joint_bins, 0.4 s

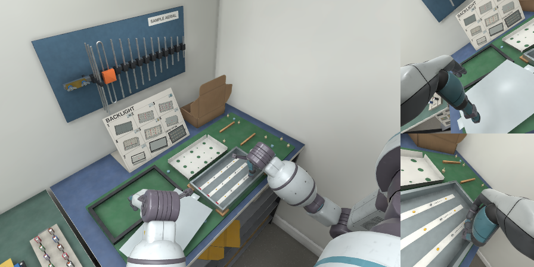R joints 14 12 -11 123 -25 -112 64, 516 -281 884, -1 1 -100, 43 -90 -1, 2, tips 24 41 133, 27 72 136, 9 56 79. L joints 32 43 -22 127 30 -90 39, 591 241 1010, 0 -1 -100, -100 0 0, 119, tips 21 14 152, 30 -130 154, 6 -130 154. Torso joints 550. Base. Camera 162 448 1783, 52 -54 -65, -71 -70 1

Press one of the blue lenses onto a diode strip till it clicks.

128 128 128 127 128 129 129 0 128 128 128 128 128 128 128 128 128 128 128 128 128 128 128 128 255 128 128 128 128 128 128 128 128 128 128 128 128 128
